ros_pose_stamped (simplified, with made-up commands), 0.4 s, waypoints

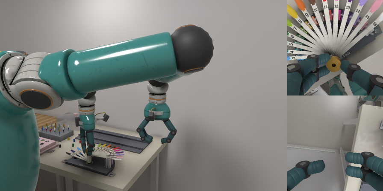R 325 -438 127, -2 -1 -100, -1 100 -1, 30, tips 0 -24 130, 12 23 131, -12 23 130. L 305 -182 71, 0 1 -100, -74 -67 -1, 15, tips 0 16 145, 12 -16 146, -12 -16 146. Base. Camera -401 -586 474, 94 25 -23, 26 -96 1
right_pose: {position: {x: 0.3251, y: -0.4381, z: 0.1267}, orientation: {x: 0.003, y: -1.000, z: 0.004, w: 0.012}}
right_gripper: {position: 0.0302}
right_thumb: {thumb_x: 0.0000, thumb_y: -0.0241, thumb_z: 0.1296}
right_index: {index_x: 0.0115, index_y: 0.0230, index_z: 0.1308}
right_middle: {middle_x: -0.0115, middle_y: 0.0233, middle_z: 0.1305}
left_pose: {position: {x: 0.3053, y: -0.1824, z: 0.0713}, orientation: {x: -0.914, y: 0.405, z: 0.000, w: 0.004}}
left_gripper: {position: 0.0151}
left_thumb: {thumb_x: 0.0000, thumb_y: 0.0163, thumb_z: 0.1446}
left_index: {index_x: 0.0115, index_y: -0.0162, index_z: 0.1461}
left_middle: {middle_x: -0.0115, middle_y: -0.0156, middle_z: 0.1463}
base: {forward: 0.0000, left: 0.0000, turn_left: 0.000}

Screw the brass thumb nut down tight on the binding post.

right_pose: {position: {x: 0.3252, y: -0.4380, z: 0.1266}, orientation: {x: 0.003, y: -1.000, z: 0.004, w: 0.012}}
right_gripper: {position: 0.0301}
right_index: {index_x: 0.0115, index_y: 0.0233, index_z: 0.1309}
right_middle: {middle_x: -0.0115, middle_y: 0.0243, middle_z: 0.1306}
left_pose: {position: {x: 0.3065, y: -0.1800, z: 0.0713}, orientation: {x: -0.624, y: 0.781, z: 0.003, w: 0.006}}
left_gripper: {position: 0.0003}
left_thumb: {thumb_x: 0.0000, thumb_y: 0.0056, thumb_z: 0.1406}
left_index: {index_x: 0.0115, index_y: -0.0072, index_z: 0.1430}
left_middle: {middle_x: -0.0115, middle_y: -0.0076, middle_z: 0.1433}
